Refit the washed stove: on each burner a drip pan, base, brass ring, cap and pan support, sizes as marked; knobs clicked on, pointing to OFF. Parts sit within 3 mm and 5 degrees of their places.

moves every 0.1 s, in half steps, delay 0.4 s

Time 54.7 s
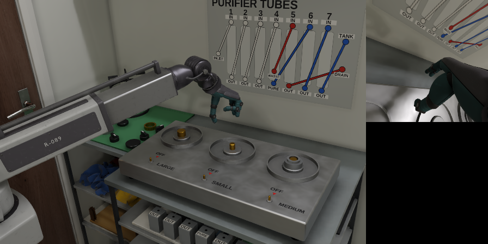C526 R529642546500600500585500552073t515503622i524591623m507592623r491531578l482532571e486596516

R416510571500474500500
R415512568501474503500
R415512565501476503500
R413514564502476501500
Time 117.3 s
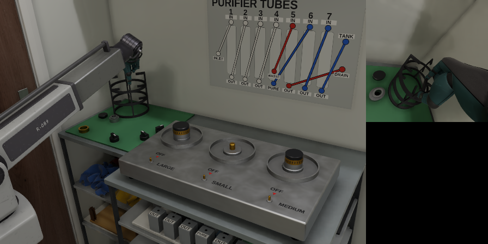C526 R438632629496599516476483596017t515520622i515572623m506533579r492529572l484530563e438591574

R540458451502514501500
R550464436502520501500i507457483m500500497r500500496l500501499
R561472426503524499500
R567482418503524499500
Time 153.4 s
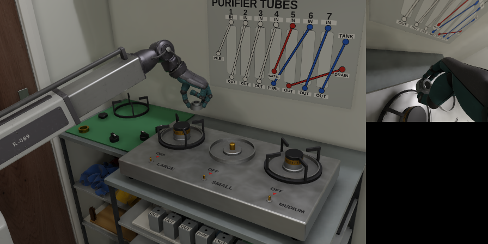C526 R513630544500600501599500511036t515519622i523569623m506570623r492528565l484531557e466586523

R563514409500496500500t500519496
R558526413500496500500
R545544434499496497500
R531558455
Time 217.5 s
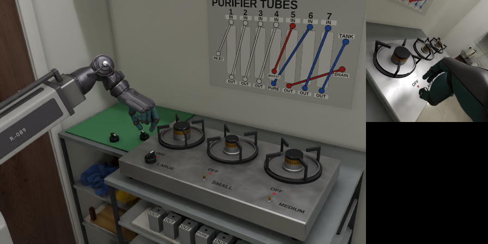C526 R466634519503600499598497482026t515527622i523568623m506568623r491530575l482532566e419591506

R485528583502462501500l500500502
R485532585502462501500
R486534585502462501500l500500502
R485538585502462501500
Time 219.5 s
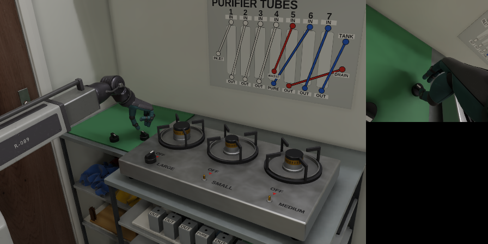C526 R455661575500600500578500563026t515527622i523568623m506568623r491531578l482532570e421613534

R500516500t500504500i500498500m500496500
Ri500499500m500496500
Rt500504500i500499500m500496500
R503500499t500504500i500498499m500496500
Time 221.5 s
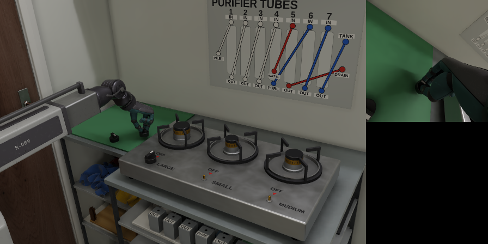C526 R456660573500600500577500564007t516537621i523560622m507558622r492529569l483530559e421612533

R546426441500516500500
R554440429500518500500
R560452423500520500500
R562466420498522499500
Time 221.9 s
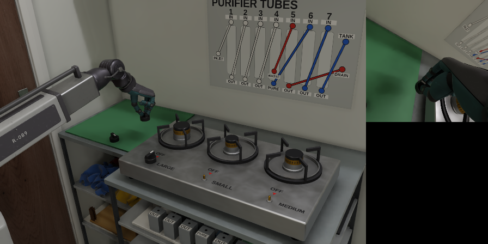C526 R462639564500600500582499557007t516537621i523560622m507558622r492528566l484531557e424596528

R563474418498524499500
R564484416498524499500
R565490414498524499500
R565494414498524499500
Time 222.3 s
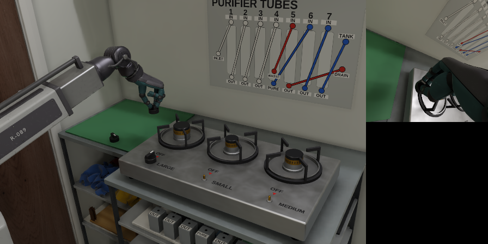C526 R473630549500600501589499545007t516537621i523560622m507558622r492528565l484531557e432587517

R565498414498524499500
R566500415498524499500
R565502417498524499500
R565502414498524499500
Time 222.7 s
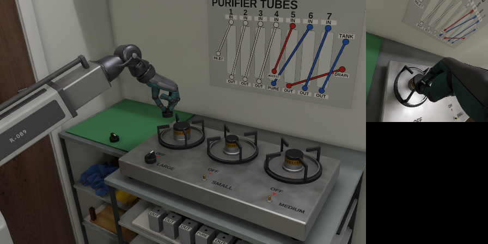C526 R488627528501600500596499526007t516537621i523560622m507558622r492528565l484531557e441584505

R565502414498524499500
R565500414498524499500
R564500416498524499500
R564502416498524499500
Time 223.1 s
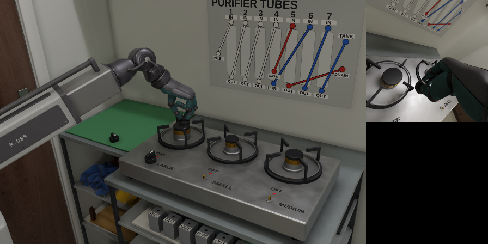C526 R501627512501600500599499511007t516537621i523560622m507558622r492528565l484531557e452584494

R566502415498524499500
R566502415498524499500
R564502416498524499500
R564504416499524497500
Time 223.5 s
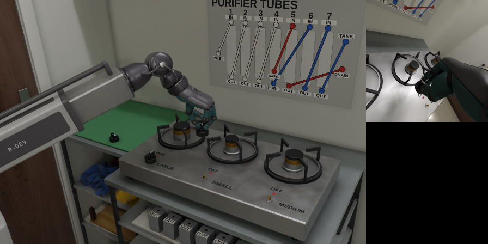C526 R516627491501600499600499491007t516537621i523560622m507558622r492528565l484531557e464584483

R564506416499524497500
R564508416498524499500
R564510416498524499500
R564516416498524499500
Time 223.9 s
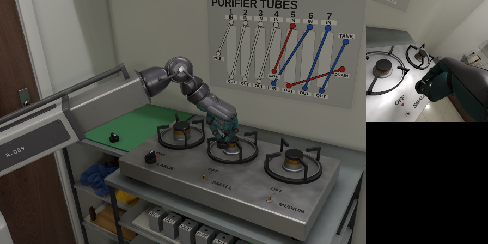C526 R528628474501600499597499475007t516537621i523560622m507558622r492528565l484531557e477584472

R561522422498522499500
R551534435498518499500
R538544450498514499500
R521542475498508499500
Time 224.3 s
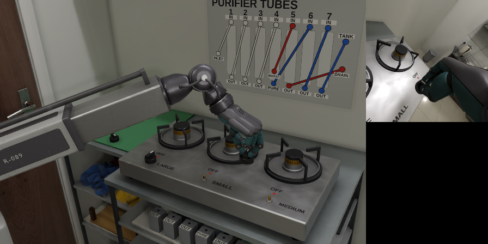C526 R542630455501600499591499458007t516537621i523560622m507558622r492528565l484531557e491586461

R507530495
R500516504
hold
hold
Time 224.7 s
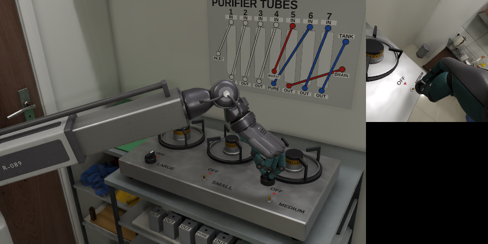C526 R551638444501600498586499449007t516537621i523560622m507558622r492528565l484531557e500593454

hold
Rt500518492r500501498
hold
hold
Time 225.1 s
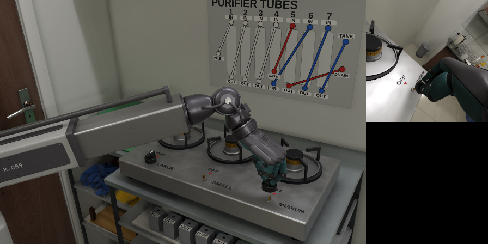C526 R551640444501600498586498449007t516537621i523560622m507558622r492528565l484531557e500595454

R498498504
hold
hold
hold
hold
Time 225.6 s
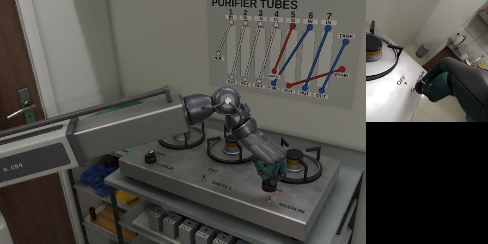C526 R551640444501600498586498449007t515537621i523560622m507558622r492529565l484531557e500595454

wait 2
R503512504500502500500
R504524505
R504528505500502500500
R504522505
R503514504
R501508503
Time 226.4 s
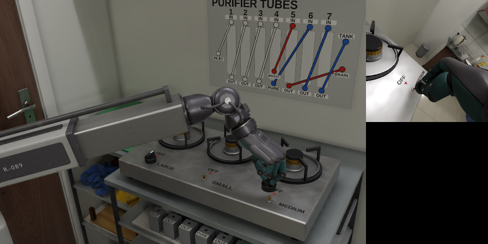C526 R551642444501600498586498448007t515537621i523560622m507558622r492529565l484531557e500597454

R500508500
R501508498
R500508500
R499508502
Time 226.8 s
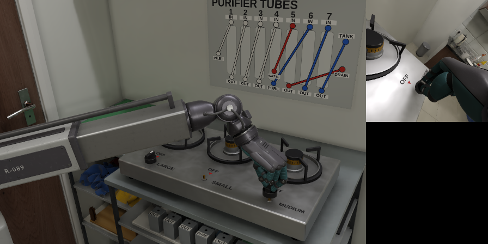C526 R551646445501600498585498448007t515537621i523560622m507558622r492529565l484531557e501600455

R501514503
R501520503
R501522503t502517493i499491498m499489495r499500498
Rt502519492m499490496
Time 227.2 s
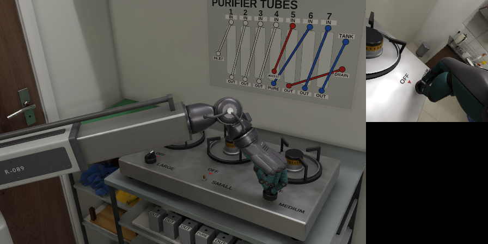C526 R552647444501600498585498448007t515537621i523560622m507558622r492529565l484531557e500601454

hold
hold
R499504502
R498486499
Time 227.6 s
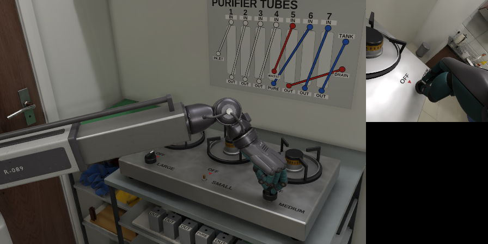C526 R551648444502600498585498448006t515537621i523559622m507558622r492529565l484531557e501601455

R497472496
R496466498
R497478501
hold
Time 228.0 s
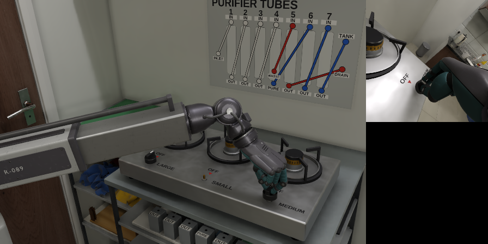C526 R551647444501600498585498448007t515537621i523559622m507558622r492529565l483531557e500600454

hold
hold
hold
R502508505
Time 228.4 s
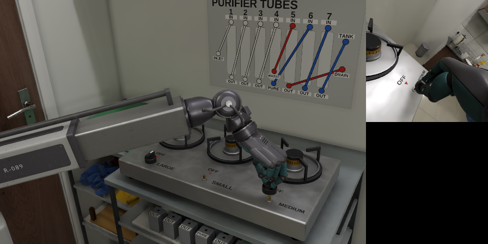C526 R551642444501600498585498448007t515537621i523559622m507558623r492529565l483531557e500596454

R502516508
R502518508
R502516505
R503512504
R503510504
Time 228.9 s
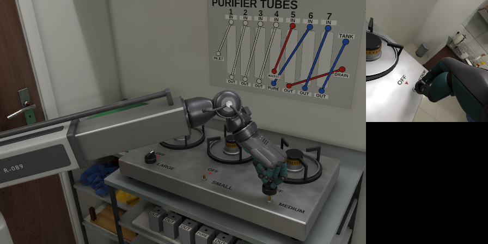C526 R551644444501600498585498448007t515537621i523559622m507558623r492529565l483531557e500598454

R501506503
R497504501
R496502498
hold
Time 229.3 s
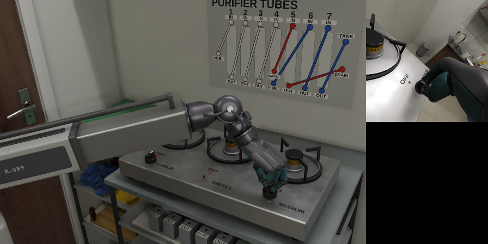C526 R552647445501600498585498448007t515537621i523559622m507558623r492529565l483531557e501600455

R501500498
R503500499
R504502502
R503502504
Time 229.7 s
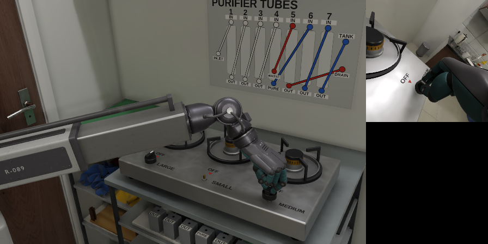C526 R551647444501600498585498448007t515537621i523559622m507558623r492529565l483531557e500601455

R502502505
R500504504
hold
R499506502
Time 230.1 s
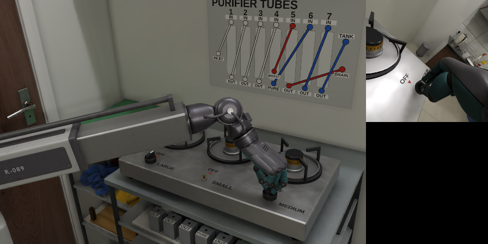C526 R552648444501600498585498448007t515537621i523559622m507558623r492529565l483531557e501601454

R499510502
R500514500
hold
R499502502
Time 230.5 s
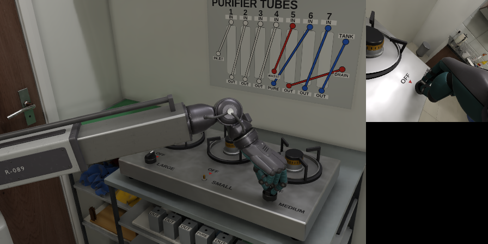C526 R552648445501600498585498448007t515537621i523559622m507558623r492529565l483531557e501602455

hold
hold
R501506503
R501510503
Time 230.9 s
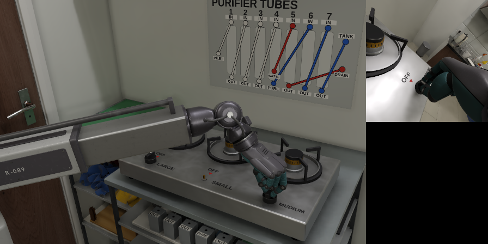C526 R551650444501600498585498448007t515537621i523559622m507558623r492529565l483531557e500603455

R501514503
R501518503
R501522503
R502524501
R502526501
R502528501
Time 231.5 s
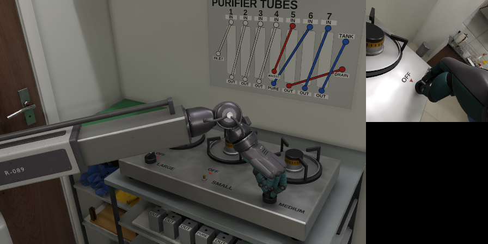C526 R551650445501600498585498448006t515537621i523559622m507558622r492529565l483531557e501604455

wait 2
R502516501
R502506501
R502500501
R500496500
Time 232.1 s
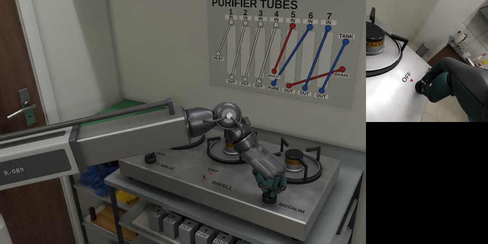C526 R551651445501600498585498448006t515537621i523559622m507558622r492529565l483531557e501604455

R499494502
hold
hold
R501498503t501510496i499496499m499495498r500500499l500501500
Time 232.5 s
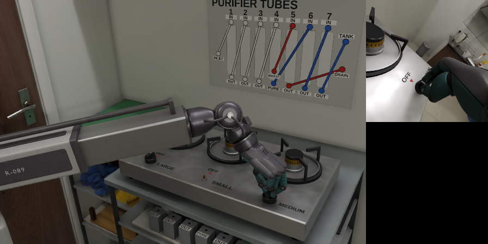C526 R551650445501600498585498448007t515536621i523559622m507558622r492529565l483531557e501603455

Rt500500499i500501500m500500499r500500499l499500500
R499498502t500499500m500501500r500500501l500500501
R499496502i500501500r500500501l501500500
R499480502t500499500i500501500m500501500r499500500l501500500
R494462506i500501500m500501500r500500499
R474452518500502500500t500496500i500505501m500505500r500500501l500500502
